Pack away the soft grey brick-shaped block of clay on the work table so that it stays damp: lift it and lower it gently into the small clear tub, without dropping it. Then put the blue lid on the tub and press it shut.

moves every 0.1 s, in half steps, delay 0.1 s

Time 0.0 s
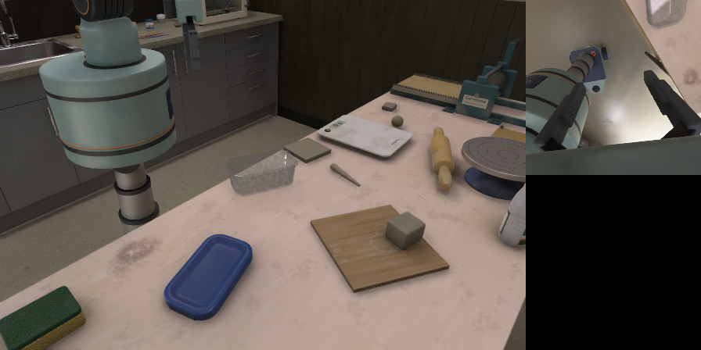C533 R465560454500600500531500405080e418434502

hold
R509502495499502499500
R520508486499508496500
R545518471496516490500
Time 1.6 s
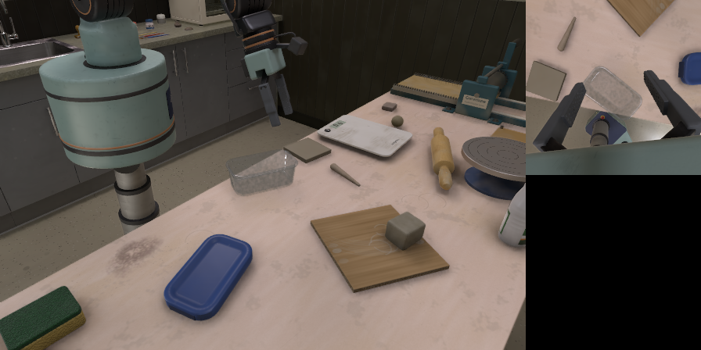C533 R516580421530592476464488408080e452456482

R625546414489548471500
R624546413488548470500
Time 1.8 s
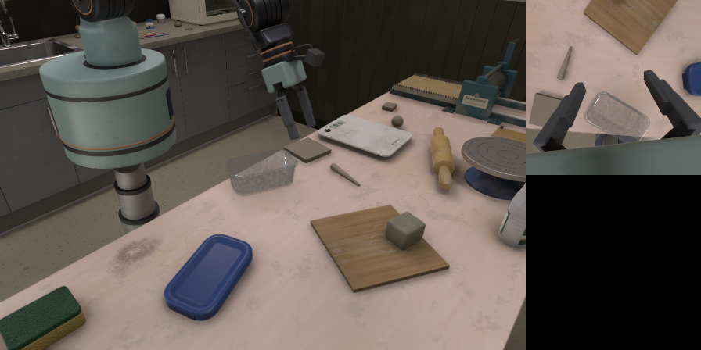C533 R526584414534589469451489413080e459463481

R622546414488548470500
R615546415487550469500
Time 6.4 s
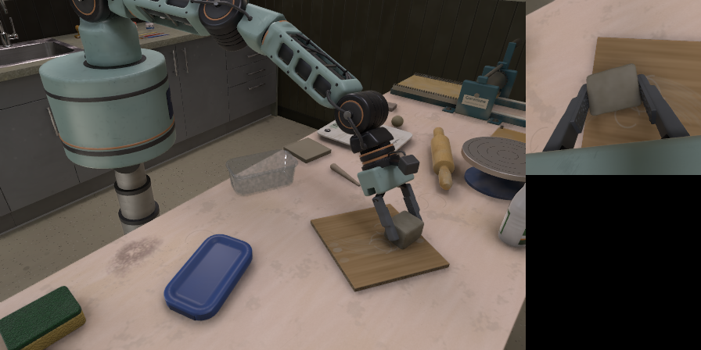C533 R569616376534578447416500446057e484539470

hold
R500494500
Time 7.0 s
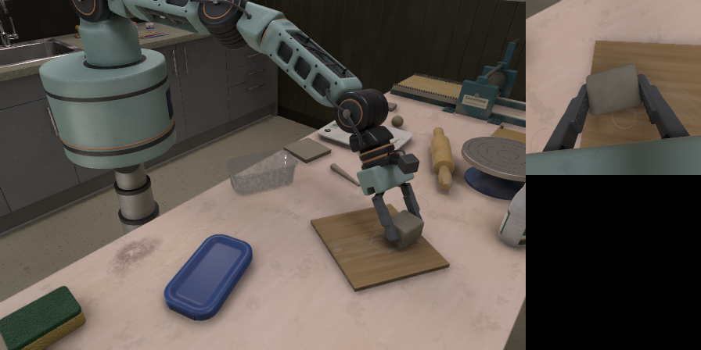C533 R568614375534578447416500446057e484537470

R480396519500502500500
R452404534500504500500
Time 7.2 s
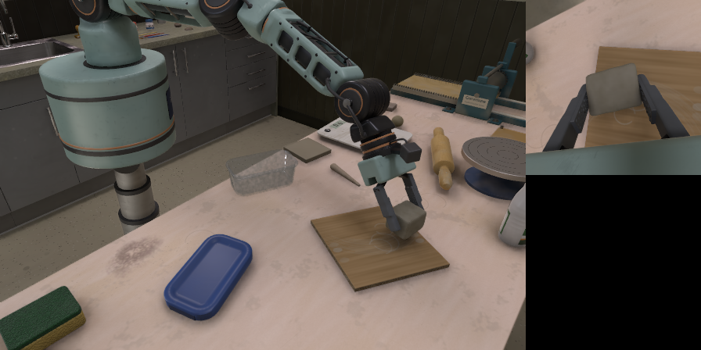C533 R568608375534578447416500446057e485531472

R425432555500506500500
R405460571500508500500
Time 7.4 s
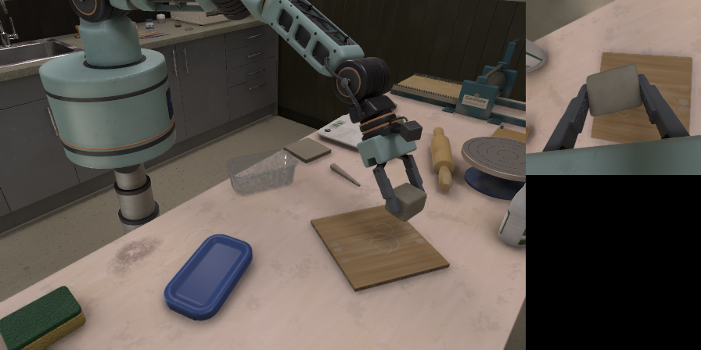C533 R566600377534578447415500447057e487520476

R390484585500510500500
R380496592501512501500
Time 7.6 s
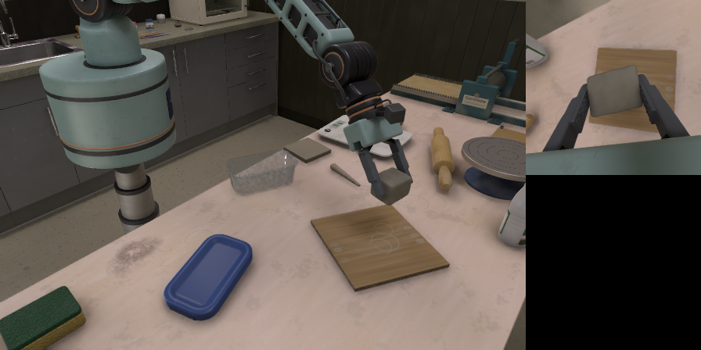C533 R559595382533577446415500448057e487507482

R375500594501512501500
R373500596500512503500
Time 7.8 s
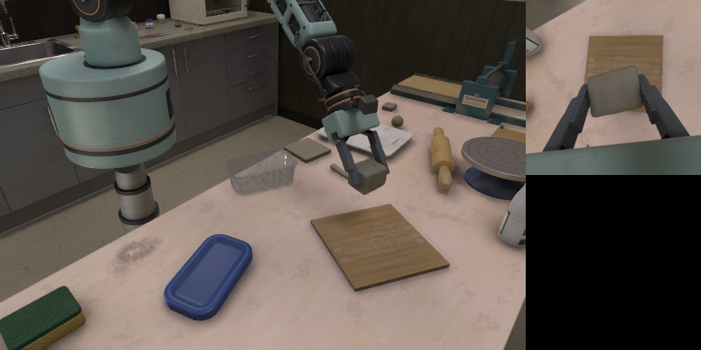C533 R550595389532577445413501451057e486496487

R373500593500510503500
R375500594500510500500
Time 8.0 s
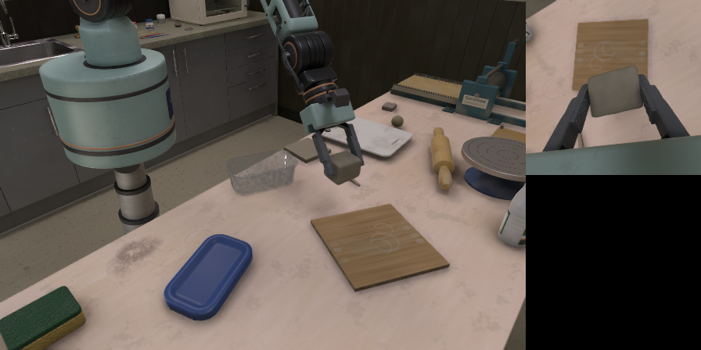C533 R540594397530578444412500453057e483487491

R376500593500510500500
R375500592500512500500e446420513
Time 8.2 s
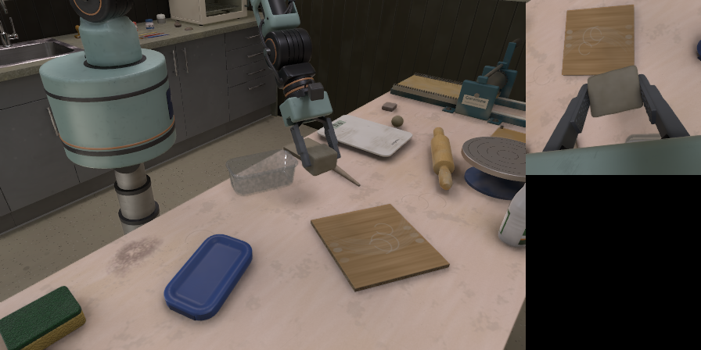C533 R530595405528578443410500456057e479479494

R380502586501512501500e452434510
R393508577501512501500e460450505
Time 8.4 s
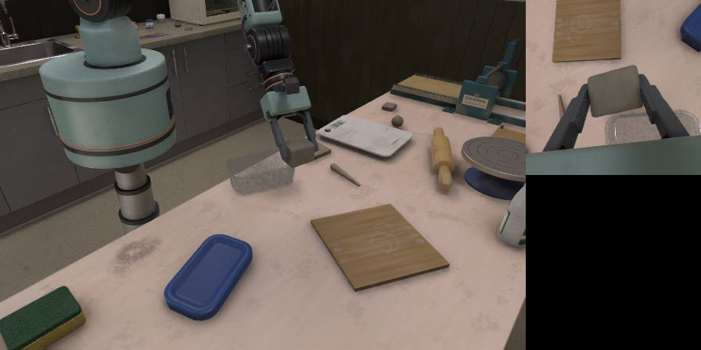C533 R520595412527577443409500458057e475472495

R417518557e476472498
R445528538
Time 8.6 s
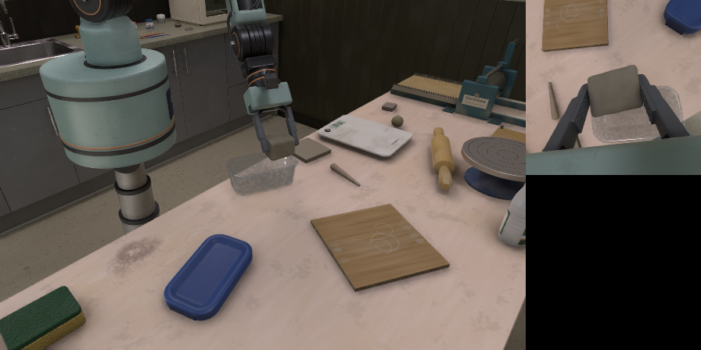C533 R511595419525578442408500461057e471467495

R470530520
R486522508500502500500
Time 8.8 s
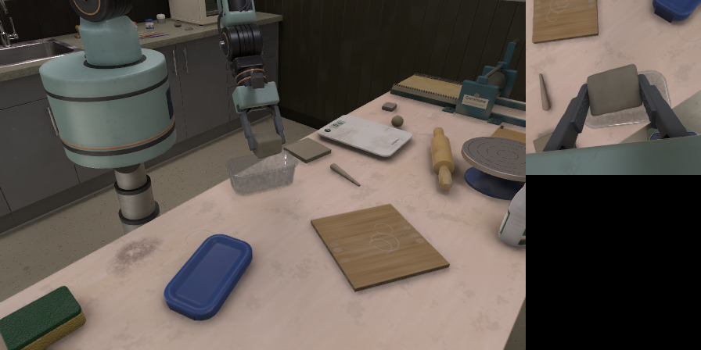C533 R505597423523578442407500462057e469465495

hold
hold
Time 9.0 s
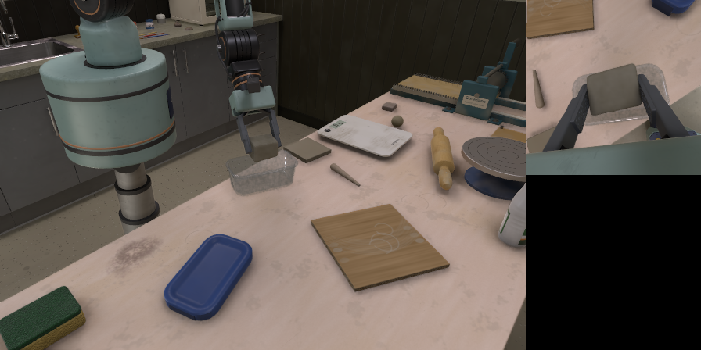C533 R504599424523578442407500463057e470467494

hold
R500498500
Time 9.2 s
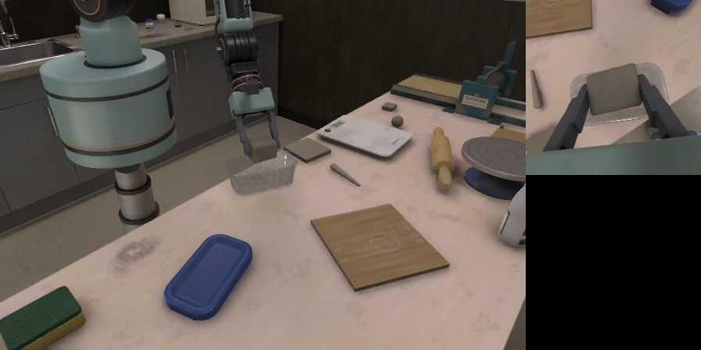C533 R503600424523578441407500463057e470467493

R501500501
R501510501
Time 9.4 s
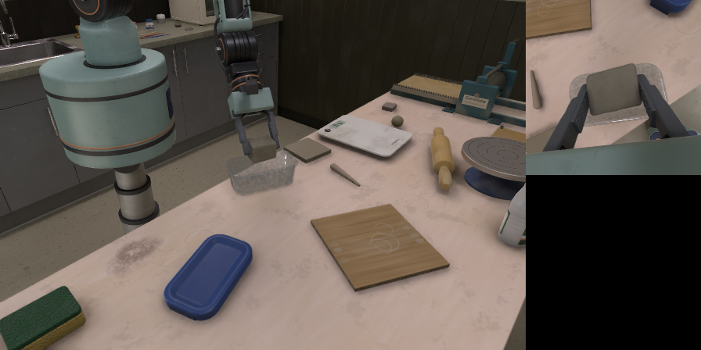C533 R503600423523578441407500463057e470467493

R501526501
R501548501
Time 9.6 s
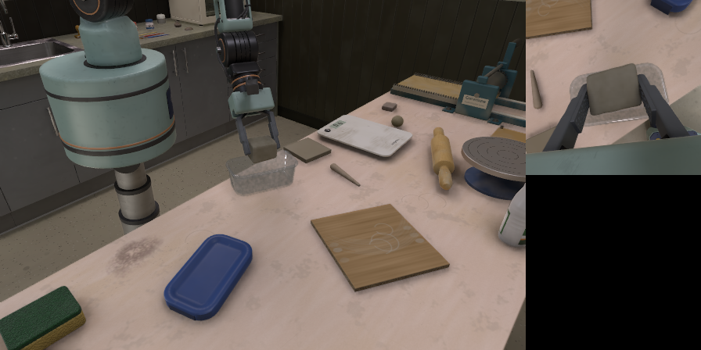C533 R504600424523578441407500463057e470467493

R500564500
R499570499
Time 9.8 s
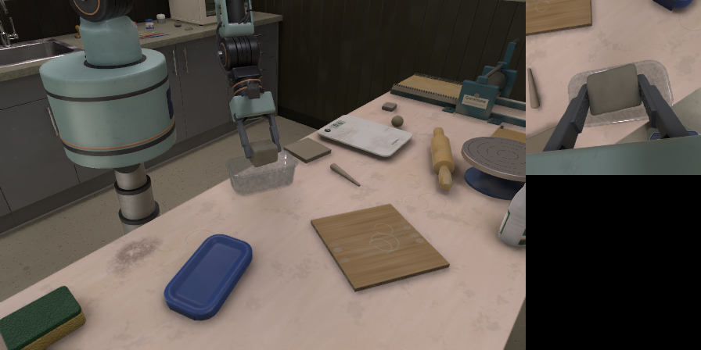C533 R504603424523578442407500463057e472469492

R501568499
R499552501
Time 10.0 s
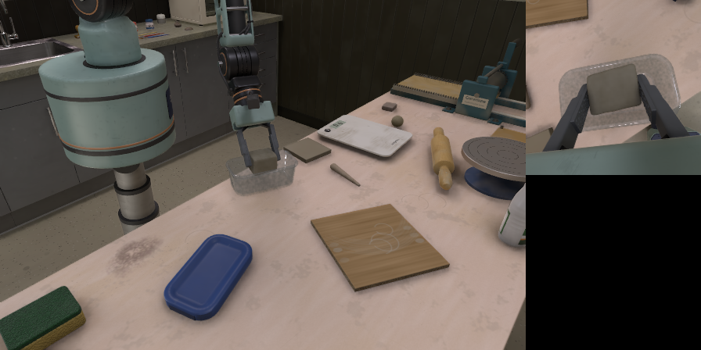C533 R504609424523578442407500463057e474474489

R497536500
R500524500
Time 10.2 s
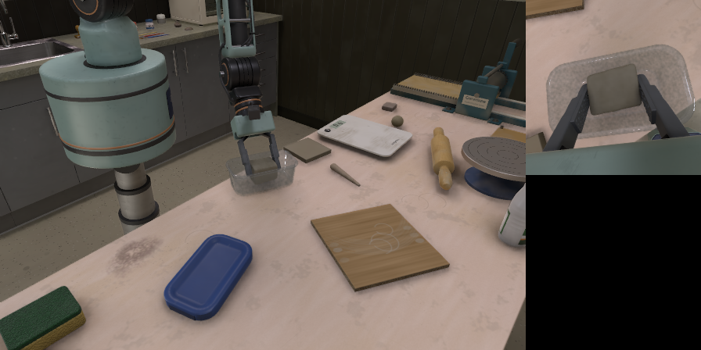C533 R504614424523578441407500463057e476478487

R500518500500500500513
R500510500
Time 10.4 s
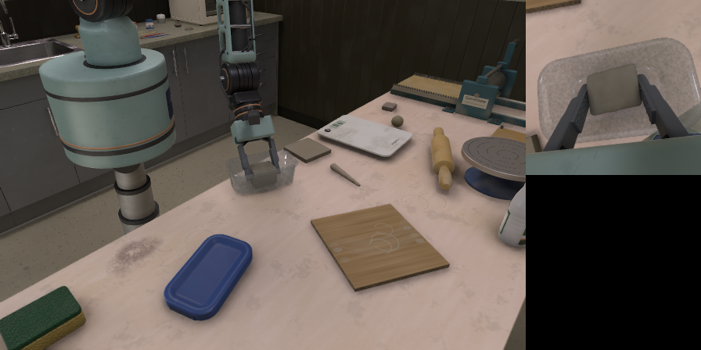C533 R504617424523578441407500463057e477480486

hold
R499504501
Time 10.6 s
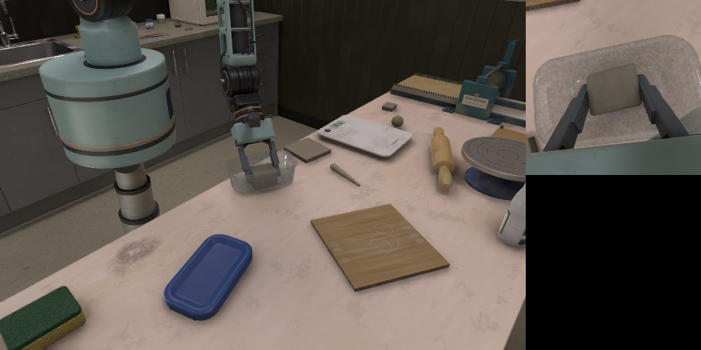C533 R504617424523578441407500463057e477481486

hold
hold
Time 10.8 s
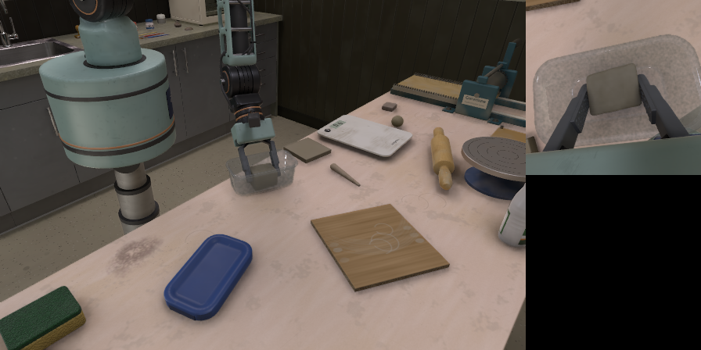C533 R504618424523578441407500463057e478481486

hold
hold
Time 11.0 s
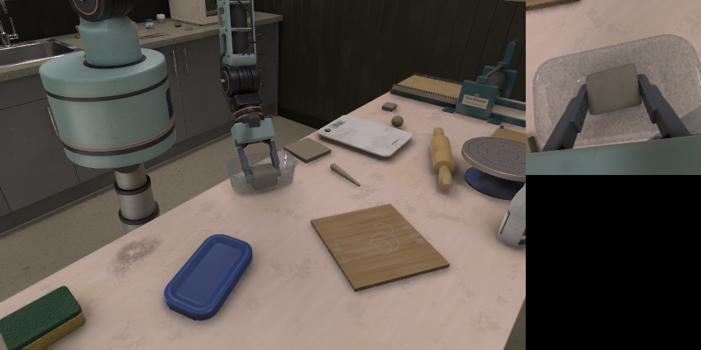C533 R504618424523578441407500463064e478481486

hold
hold
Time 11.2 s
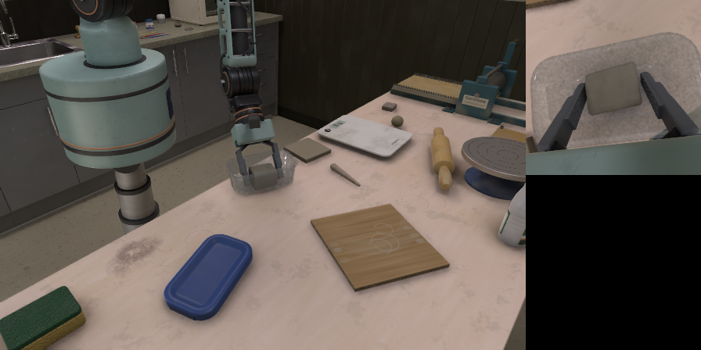C533 R504618424523578441407500463070e478481486

R500484500
R499464499
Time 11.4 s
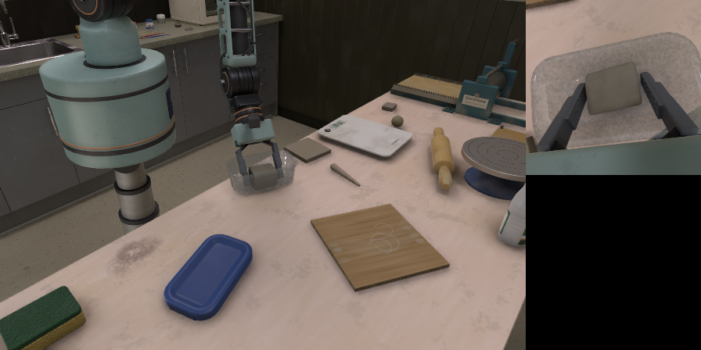C533 R504618424523578441407500463070e478481486

R499428499
R494402494501500499460
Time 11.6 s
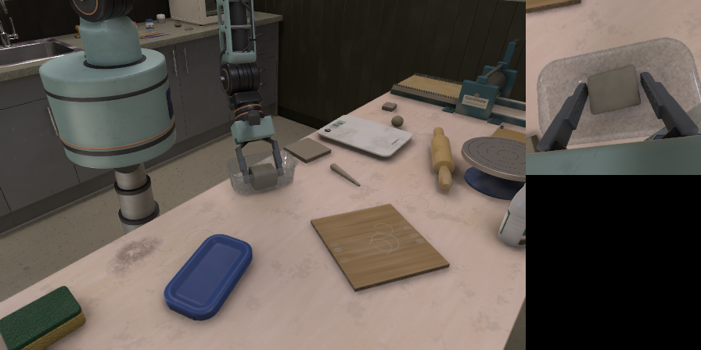C533 R504615424523578441407500463070e477480486

R484402471510510499460
R466422441520520498460
